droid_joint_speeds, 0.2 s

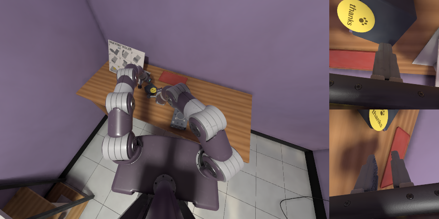R joints -40 54 38 62 44 -30 58, 571 133 847, 76 18 -62, 56 29 78, 26. L joints 10 68 17 47 27 30 -57, 666 246 829, 37 -17 -91, 42 91 0, 0. Torso joints 734. Base. Camera 8 12 1591, 47 7 -88, 15 -99 0

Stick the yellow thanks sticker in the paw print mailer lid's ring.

[-0.19, 0.11, 0.10, -0.28, -0.09, -0.29, 0.59, 0.72, 0.00, 0.00, 0.00, 0.00, 0.00, 0.00, 0.00, 1.00, 0.000, 0.000, 0.000, 0.00]
